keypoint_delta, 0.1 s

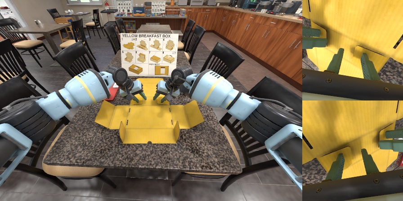R 43 428 454, -42 88 21, -90 -43 -2, 40. L -58 427 455, 43 88 20, -90 44 -1, 40. Base. Head 0 44. Camera 1221, 0 69 72, 100 0 0

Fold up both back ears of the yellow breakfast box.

R506481500504503500496499500 L494481500495503500503499500 B500500500
